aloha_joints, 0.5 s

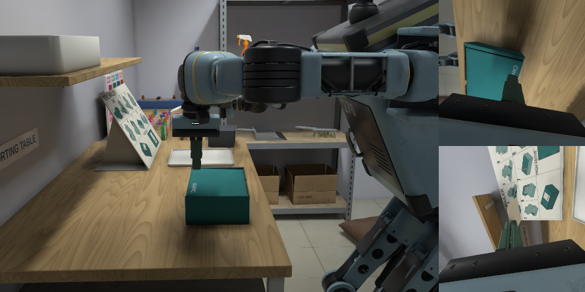R joints -5 80 7 125 144 38 20, 526 -444 220, 100 -4 -4, -3 0 -100, 0. L joints 118 23 -96 92 -88 84 -22, 520 81 145, 1 0 -100, 100 0 1, 0. Torso joints 419. Base. Camera 476 1060 439, -1 -97 -25, -100 1 -1
[2.053, 0.402, -1.682, 1.599, -1.543, 1.469, -0.381, 0.00, -0.084, 1.398, 0.122, 2.181, 2.515, 0.660, 0.351, 0.00, 0.419, 0.000, 0.000, 0.000]

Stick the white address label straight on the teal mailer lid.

[2.053, 0.402, -1.682, 1.599, -1.542, 1.470, -0.381, 0.00, -0.007, 1.281, 0.103, 2.175, 2.648, 0.564, 0.130, 0.00, 0.419, 0.000, 0.000, 0.000]
